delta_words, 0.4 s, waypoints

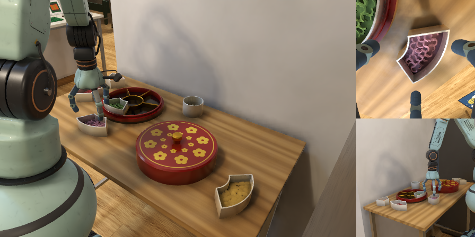R -270 472 787, 0 100 0, -46 0 -89, 105, tips 0 -61 147, 52 30 147, -52 30 147. Base. Camera 556, 2 54 84, 100 -3 0

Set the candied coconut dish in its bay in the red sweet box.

R left 10 down 7 near 19 ccw 1 open 1t500500500i501501500m500500500 B500500500
